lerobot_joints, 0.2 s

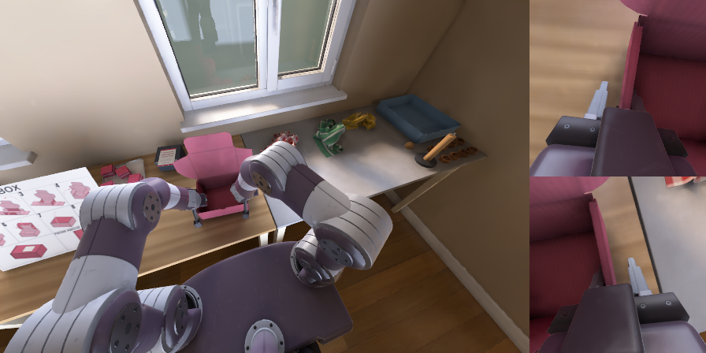R joints -26 -1 74 84 -84 20 113, 426 -90 811, 46 -15 -88, -13 -99 10, 37. L joints -12 -3 78 79 -91 7 92, 454 132 805, 45 3 -89, -13 -99 -10, 36. Torso joints 644. Base. Camera 5 -25 1511, 56 -19 -81, -33 -94 0
{"right_j1.pos": -26.4, "right_j2.pos": -1.2, "right_j3.pos": 73.9, "right_j4.pos": 84.0, "right_j5.pos": -84.3, "right_j6.pos": 19.8, "right_j7.pos": 112.7, "right_grip.pos": 39, "left_j1.pos": -11.8, "left_j2.pos": -2.6, "left_j3.pos": 78.1, "left_j4.pos": 78.9, "left_j5.pos": -90.6, "left_j6.pos": 6.7, "left_j7.pos": 92.0, "left_grip.pos": 38, "t1.pos": 644.2, "forward.pos": 0.0, "left.pos": 0.0, "turn_left.pos": 0.0}

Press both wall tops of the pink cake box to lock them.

{"right_j1.pos": -26.6, "right_j2.pos": -1.6, "right_j3.pos": 74.1, "right_j4.pos": 84.0, "right_j5.pos": -84.4, "right_j6.pos": 20.1, "right_j7.pos": 112.8, "right_grip.pos": 38, "left_j1.pos": -12.0, "left_j2.pos": -4.2, "left_j3.pos": 80.2, "left_j4.pos": 77.7, "left_j5.pos": -91.0, "left_j6.pos": 7.0, "left_j7.pos": 92.3, "left_grip.pos": 38, "t1.pos": 642.8, "forward.pos": 0.0, "left.pos": 0.0, "turn_left.pos": 0.0}
